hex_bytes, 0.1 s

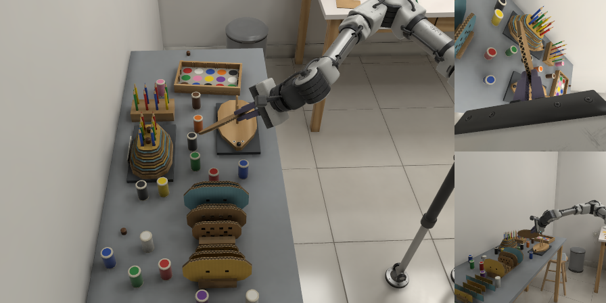R 35 818 919, -72 64 28, -42 -72 56, 6. Base. Camera 1032, 0 72 69, 100 0 0

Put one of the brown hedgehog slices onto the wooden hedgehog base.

72182083577788576DEFF800800800
